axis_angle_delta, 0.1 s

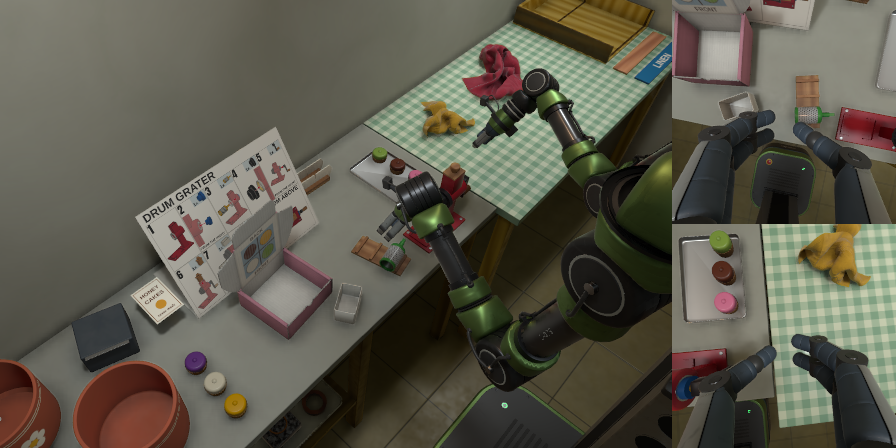R 597 -394 168, 42 -7 -90, -1 -100 8, 16, tips 0 -17 145, 12 17 146, -12 17 147. L 549 60 216, 35 11 -93, 10 -99 -8, 19, tips 0 19 145, 12 -18 146, -12 -18 146. Base. Camera 72 757 1232, 44 -46 -77, -72 -69 1

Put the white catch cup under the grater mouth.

right position: 0.0 0.0 0.0; rotation: -0.97 0.15 -0.17 0.1; gripper: 1.6; thumb: 0.0 0.0 0.0; index: 0.0 0.0 0.0; middle: 0.0 0.1 0.0
left position: -0.5 7.3 -2.4; rotation: 0.07 -0.50 0.86 9.8; gripper: 2.0; thumb: 0.0 0.0 0.0; index: 0.0 0.0 0.0; middle: 0.0 0.0 0.0
base: 0.0 0.0 0.0
